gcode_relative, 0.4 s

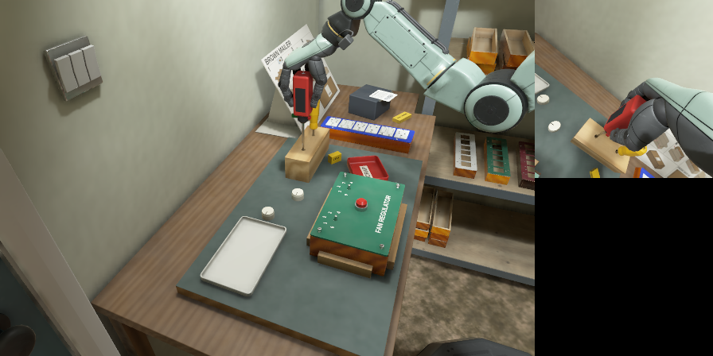R 519 490 244, 0 0 -100, 43 90 0, 35, tips 24 27 149, 30 81 150, 9 80 149, -14 52 67. Base. Camera -342 648 649, 80 -5 -60, -10 -99 -6

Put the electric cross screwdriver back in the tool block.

G91 G1 X0.7 Y-0.1 Z-7.4 A0.0 B0.0 C0.0 S19.2
